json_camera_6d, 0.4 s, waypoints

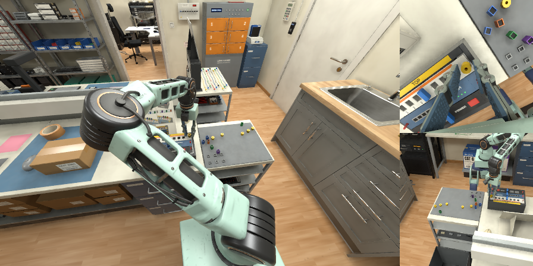R -59 0 743, 0 69 72, 97 16 -16, 29. Base. Camera 676, 0 -69 -72
{"arm": {"position": [-0.059, 0.000, 0.743], "rotation": [0.225, -0.704, 0.674, 0.974, 0.161, -0.157], "gripper": 0.029}, "base": [0.000, 0.000, 0.000]}

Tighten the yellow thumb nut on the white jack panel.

{"arm": {"position": [-0.059, 0.002, 0.744], "rotation": [-0.168, -0.712, 0.682, 0.986, -0.123, 0.113], "gripper": 0.029}, "base": [0.000, 0.000, 0.000]}
